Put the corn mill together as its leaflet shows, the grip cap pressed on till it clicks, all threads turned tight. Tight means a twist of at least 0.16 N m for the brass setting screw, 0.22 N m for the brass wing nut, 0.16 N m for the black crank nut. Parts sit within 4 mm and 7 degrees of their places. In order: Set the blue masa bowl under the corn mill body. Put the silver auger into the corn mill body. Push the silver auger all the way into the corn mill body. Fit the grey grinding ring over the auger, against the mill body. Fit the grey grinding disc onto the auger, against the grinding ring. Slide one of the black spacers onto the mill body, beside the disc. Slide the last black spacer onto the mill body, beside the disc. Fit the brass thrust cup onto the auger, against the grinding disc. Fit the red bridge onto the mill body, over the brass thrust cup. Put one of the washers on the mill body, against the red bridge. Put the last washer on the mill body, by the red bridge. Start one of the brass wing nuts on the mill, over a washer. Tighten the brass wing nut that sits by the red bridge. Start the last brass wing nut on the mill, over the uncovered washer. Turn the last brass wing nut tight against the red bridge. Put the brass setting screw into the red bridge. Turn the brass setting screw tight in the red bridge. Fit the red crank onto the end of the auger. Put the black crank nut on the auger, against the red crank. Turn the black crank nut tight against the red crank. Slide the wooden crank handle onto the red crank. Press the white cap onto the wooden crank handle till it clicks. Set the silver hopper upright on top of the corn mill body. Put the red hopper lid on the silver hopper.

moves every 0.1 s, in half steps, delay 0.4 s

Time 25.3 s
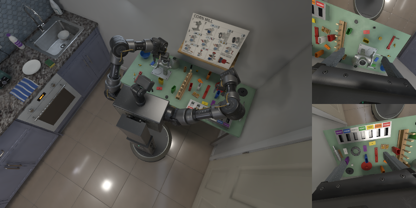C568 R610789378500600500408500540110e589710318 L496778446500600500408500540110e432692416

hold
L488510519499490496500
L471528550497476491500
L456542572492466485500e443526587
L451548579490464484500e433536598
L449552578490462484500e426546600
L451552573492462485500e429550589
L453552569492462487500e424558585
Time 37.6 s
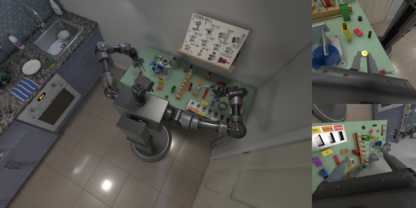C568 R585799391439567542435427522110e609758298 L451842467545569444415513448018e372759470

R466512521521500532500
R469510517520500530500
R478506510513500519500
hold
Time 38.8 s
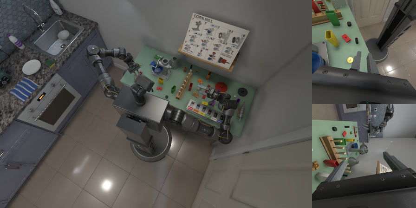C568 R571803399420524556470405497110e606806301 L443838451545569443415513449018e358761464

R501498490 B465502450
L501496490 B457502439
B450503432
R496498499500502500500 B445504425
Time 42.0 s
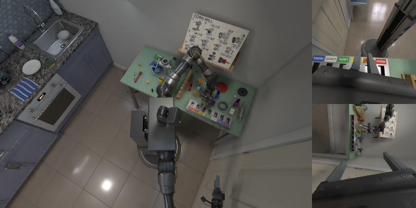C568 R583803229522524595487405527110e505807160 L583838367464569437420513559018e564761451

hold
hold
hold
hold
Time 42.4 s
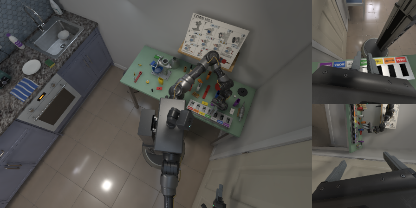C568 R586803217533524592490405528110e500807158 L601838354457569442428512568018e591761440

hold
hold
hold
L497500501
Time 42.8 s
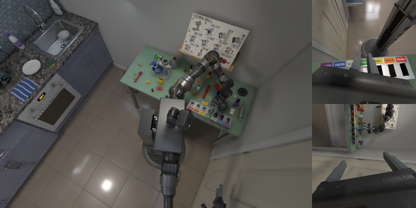C568 R585802218532524592489405528110e501806158 L600838355458569441428513568018e591761441

hold
hold
L532504510512498495500 B500500500
L563510520524494491500
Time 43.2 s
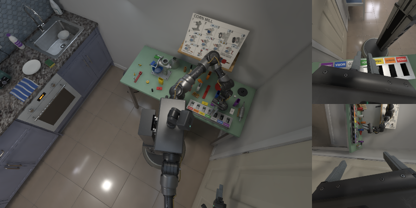C568 R585803218532524592490405528110e500806158 L601838355458569442428513568018e591761441

L584512525533492490500
L591516525535492488500
L594514522536492486500
L594514520535490484509
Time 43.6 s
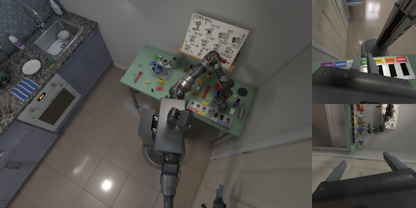C568 R585803218532524592490405528110e500806158 L603839356459571443427512568018e592760440

L595514518535488484500
L596514516535488482531
L597514512535490482500
L597516510535488482528e539502412
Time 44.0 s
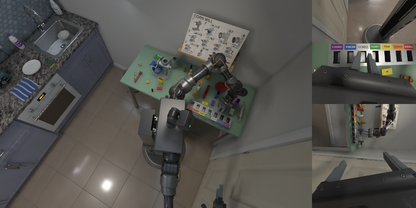C568 R585803218532524592490405528110e500806158 L618841360466584457425503566018e599753428

L596516508533488481500e535508410
L594518503531488481500
L592518500532488479500
L592522496532486479500e529536396
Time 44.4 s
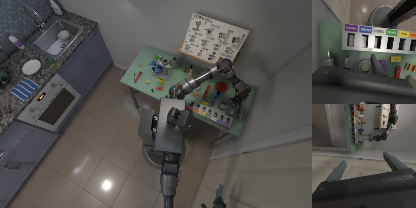C568 R585803218532524592490405528110e500806158 L640844363480596479419497559047e607749413

L589528491530486478500e527552391
L578536485528488480500
L563550489525490481500
L542558495520492483500e507572433
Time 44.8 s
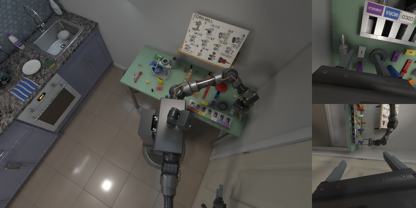C568 R585803218532524592490405528110e501806157 L659847364494600499414495551060e613752393

L519544500512496489500
hold
L501502503
hold
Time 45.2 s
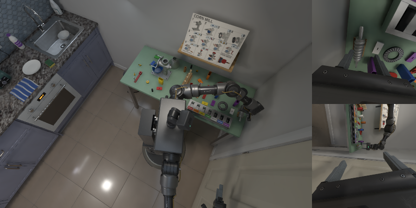C568 R585803218532524592490405528110e500806158 L675854362506598518409498542060e617763373

hold
L506518502
L511538506
L509554511
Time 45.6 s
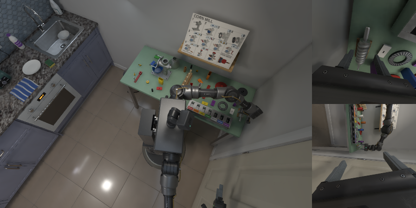C568 R585803218532524592490405528110e500806158 L677860362510597524409500541060e617769369

L506552513500498500500
L503534509
L501514504
hold
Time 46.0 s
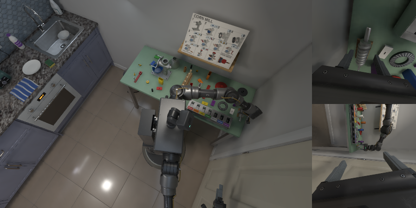C568 R585803218532524592490405528110e500806158 L678863362511597524409500541060e617772367

L500500500
hold
L500500500500500500460
L500500500500500500460
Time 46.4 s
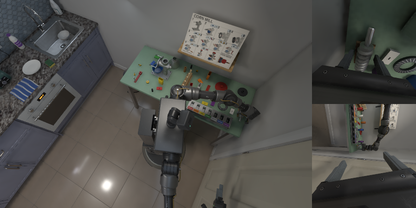C568 R585803218532524592490405528110e500806158 L679871364510597524408500540060e617779366

L500500500500500500460
L500500500500500500460
L497500501500500500490
L500500500500500500490
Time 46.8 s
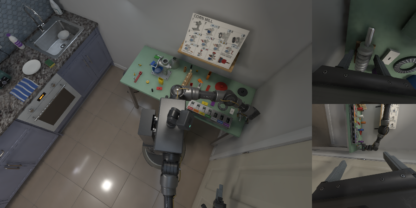C568 R585803218532524592490405528110e500806158 L679871364510597524408500540060e617779366

L500498500500500500490
L500482500
L500466500
L501464503500500500500
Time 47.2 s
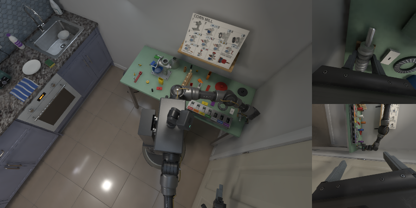C568 R585803218532524592490405528110e500806158 L679871364511597524408500540042e617779366

L497476501
L496484499
hold
L501490498503500499500
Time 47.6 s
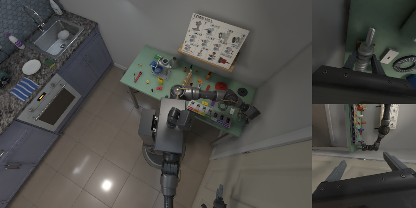C568 R586803218532524592490405528110e500806158 L679869364510597523408500540042e617777367

hold
hold
L492452498
L481414494
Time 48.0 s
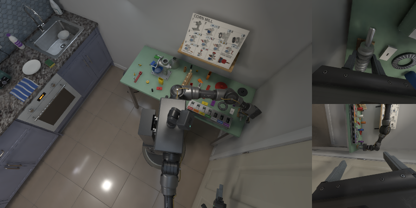C568 R586803218532524592490405528110e500806158 L679866364510597523408500540042e618775367

L463394484502502494500
L439408474502504492500
L424426463504508489500
L417442458504510489500
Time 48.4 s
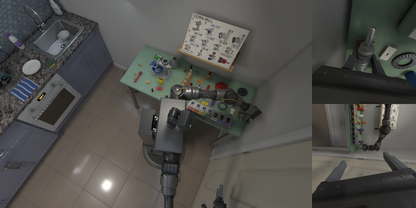C568 R586803218532524592490405528110e500806158 L679864364510597524408499540042e618773367

L410456454504510489500
L406462453503508490500
L402470452e485452489
L402476453503502497500e485454474
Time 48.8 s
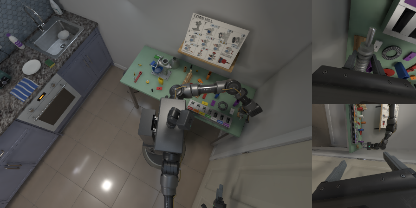C568 R585803218532524592490405528110e500806158 L669846359515596525410504543042e616754378

L399482455503500499500e484454459
L397486454501498503500e483456455
L396490456500496506500e485466455
L394494457499494508500e491482457
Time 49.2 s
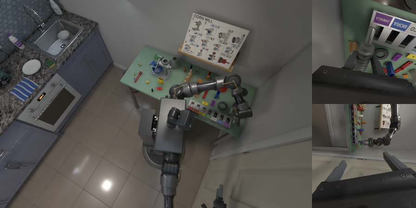C568 R586803218532524592490405528110e500806158 L651840350523594525413509548042e613744381

L391500459499492510500e495492458
L391506461498490512500e497500457
L390512462498492512500e498506455
L397512467499492510500e498510453
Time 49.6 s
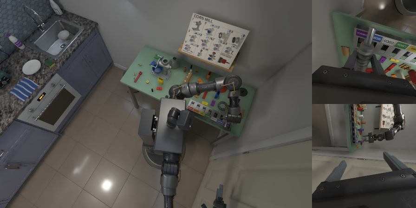C568 R585803218532524592490405528110e501806158 L630837341522594525412508547042e610737373

L431508478500496506500e498506466
L471502491e499502483
Le499500496
hold
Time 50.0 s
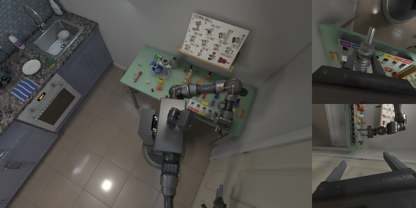C568 R585803218532524592490405528110e501806158 L609839334513596524409502541042e609736365

hold
B498500502
B491500507
B481500514
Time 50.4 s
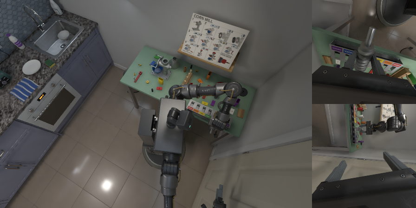C568 R585803217532524592490405528110e500806158 L601840331510596524408500540042e609738361

B470499522
L490490505 B460499529
B451499535
R495498503 B444498540
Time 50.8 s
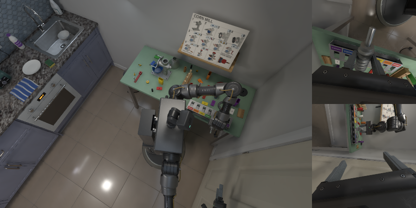C568 R585803218531524592490405528110e500806158 L600841332510597524408499539042e608738362

L496494499 B437497547
B433497551
B430497550
B427497553
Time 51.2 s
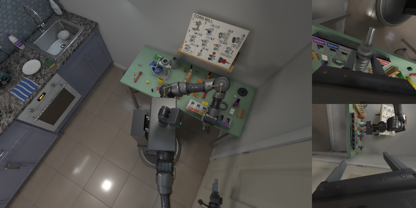C568 R577803227524524594487405527110e497806160 L583841342508597525405500532042e588738372

R496498499 B427496554
B430496553
B432497550
B437497544
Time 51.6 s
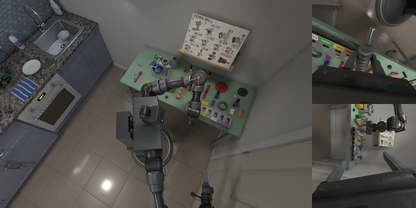C568 R562803242511524597484405525110e492806164 L551841356504597526402500518042e553738387

B443498542
B451498537
R501500498 B459499529
B468499523
